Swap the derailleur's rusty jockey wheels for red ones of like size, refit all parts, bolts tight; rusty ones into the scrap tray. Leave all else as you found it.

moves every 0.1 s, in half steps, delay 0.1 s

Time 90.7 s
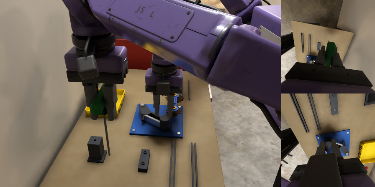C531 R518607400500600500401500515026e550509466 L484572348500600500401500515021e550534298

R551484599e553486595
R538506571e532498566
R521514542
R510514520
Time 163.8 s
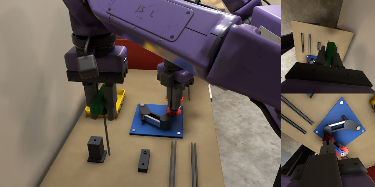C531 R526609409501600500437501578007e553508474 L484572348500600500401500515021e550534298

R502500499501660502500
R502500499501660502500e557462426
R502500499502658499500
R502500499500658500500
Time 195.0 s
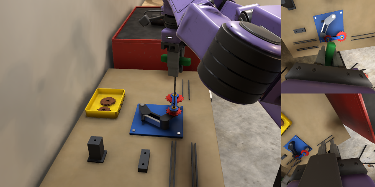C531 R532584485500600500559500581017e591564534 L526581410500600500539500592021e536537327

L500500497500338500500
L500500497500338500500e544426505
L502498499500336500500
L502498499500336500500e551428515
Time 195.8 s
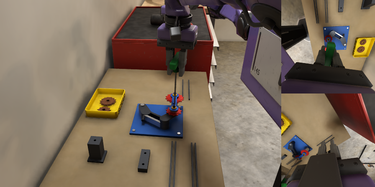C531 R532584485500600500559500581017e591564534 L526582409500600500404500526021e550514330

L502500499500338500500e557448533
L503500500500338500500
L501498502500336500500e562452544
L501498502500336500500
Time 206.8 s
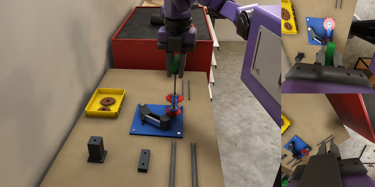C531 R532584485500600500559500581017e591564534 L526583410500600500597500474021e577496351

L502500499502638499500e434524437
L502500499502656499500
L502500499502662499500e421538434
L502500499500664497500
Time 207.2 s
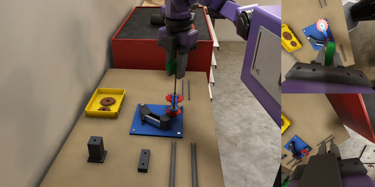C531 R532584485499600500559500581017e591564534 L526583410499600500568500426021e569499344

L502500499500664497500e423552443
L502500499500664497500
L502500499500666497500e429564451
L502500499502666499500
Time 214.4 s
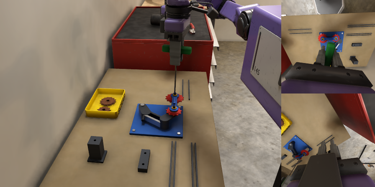C531 R532584485500600500559500581017e591564534 L528578421500600500474500403021e560505346

L503498525501340502500e540484547
L503498528501340502500e523494538
L503500525500356500500e513502530
L503500525500376500500e517500532
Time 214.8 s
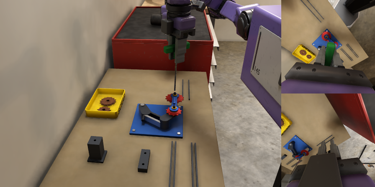C531 R532584485500600500559500581017e591564534 L529578425500600500555500416021e567502354

L503500518500416500500
L503500510501452502500
hold
hold
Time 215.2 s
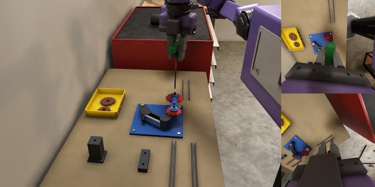C531 R532584485500600500559500581017e591564534 L529578428500600500590500456021e570501358

L500500500
hold
L500500500499498498500
L500508500
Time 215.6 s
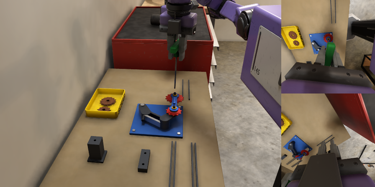C531 R532584485500600500559500581017e591564534 L529578429499600500591501459021e570501358

L500518500500496497500
L500522500
L500520500
L500516500500498500500
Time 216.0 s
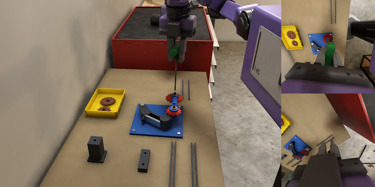C531 R532584485500600500559500581017e591564534 L529580429501600500592499460021e569502359

L502512499
L502510499
L502508499
hold
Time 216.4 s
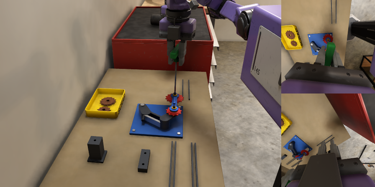C531 R532584485500600500559500581017e591564534 L529582429500600500592500461021e569502360

hold
hold
L500504500
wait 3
L502504499500546500500
L502502499499592498500e457518472
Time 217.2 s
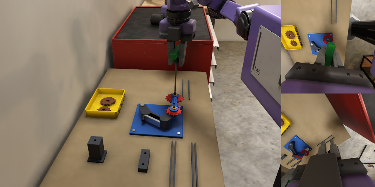C531 R532584485499600500559500581017e591564534 L529583429500600500592500461021e569502360

L502500499499634498500
L502500499500652497500e428536456
L500500497500658497500
L500500497500658497500e427548459
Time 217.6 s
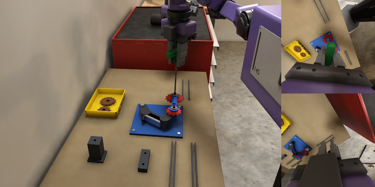C531 R532584485499600500559500581017e591564534 L529583429500600499559499419021e563505356

L500500497500658497500
L499500498499658498500e431558467
L499500498500658497500
L499500498500660497500e438566474
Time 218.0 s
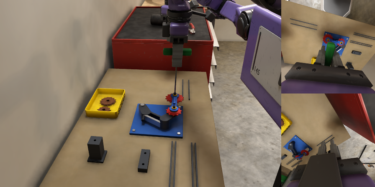C531 R532584485499600500559500581017e591564534 L529583428499600499480499402021e553512350

L499500498500658497500
L500500500500658500500e447572482
L500500500500658500500
L500500500500658500500e453578490
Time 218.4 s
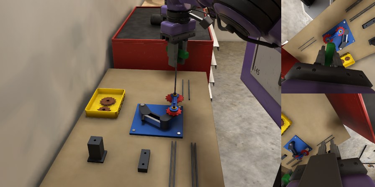C531 R532584485500600500559500581017e591564534 L529583428499600499414499450021e544521346

L497500500502660499500
L497500500502658499500e460580497
L498500501502658499500
L498500501502658499500e469582505
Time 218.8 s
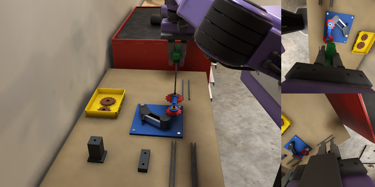C531 R532584485499600500559500581017e591564534 L529583428499600500405499530021e537533345

L500500503500658500500
L500500503502660499500e478584514
L500500503502660499500
L501502502502658499500e486584518
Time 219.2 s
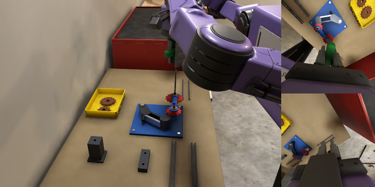C531 R532584485499600500559500581017e591564534 L529583428500600499458500591021e533544346

L501502502503658500500e490570517
L501502502503658500500e494544509
L501502502502658499500e498526507
L501502502502660499500e498514501
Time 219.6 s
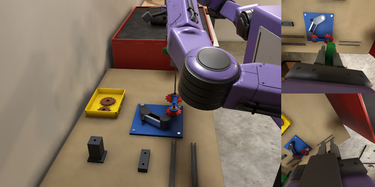C531 R532584485499600500559500581017e591564534 L529583428500600500539500592021e532554349

L501500502502660499500e500506503
L501500502502660499500e500500500
L503500500500658500500e500504500
L503500500500654500500
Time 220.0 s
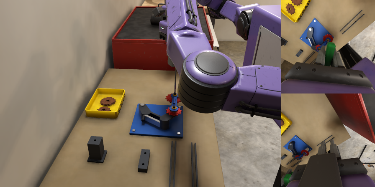C531 R532584485500600500559500581017e591564534 L529583428500600500594500533021e531555349

L503500500500632500500
L501500502500604500500
L500494500502564499500
L500488500502526499500
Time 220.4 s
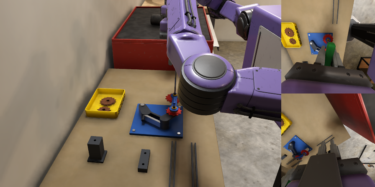C531 R532584485500600500559500581017e591564534 L529583429500600499592499461021e531558351

L500486500502466499500
L501490502500410500500
L500496500500368500500e504440482
L499498498500348500500
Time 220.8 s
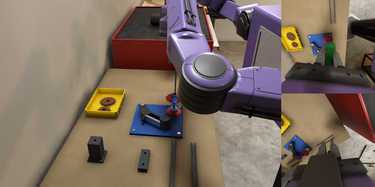C531 R532584485500600500559500581017e591564534 L529582429501600500593499464021e532556350

L499498498503342500500e509434476
L497498500501340502500
L497498500501338502500e518426484
L499500498500338500500
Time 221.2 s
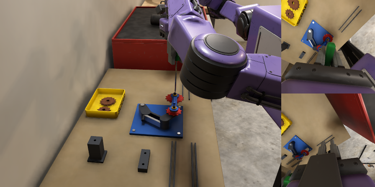C531 R532584485500600500559500581017e591564534 L529581429501600500591499542021e533546347

L499500498502338499500e526424488
L499500498500338500500
L500498497500338500500e536424498
L500498497500338500500
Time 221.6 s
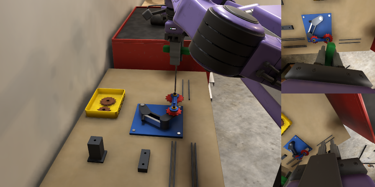C531 R532584485500600500559500581017e591564534 L529582429500600501528499596021e537534345

L500498497500338500500e542430503
L500498497500338500500
L500498497500336500500
L500498497500336500500e556432518
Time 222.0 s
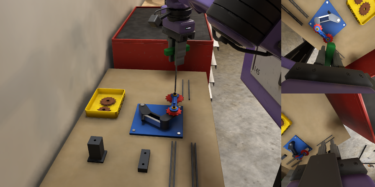C531 R532584485500600500559500581017e591564534 L529581428500600500446500584021e543522345

L500498500500336500500
L500500500500338500500
L500500500501338502500e559450529
L500500500500338500500e557458530
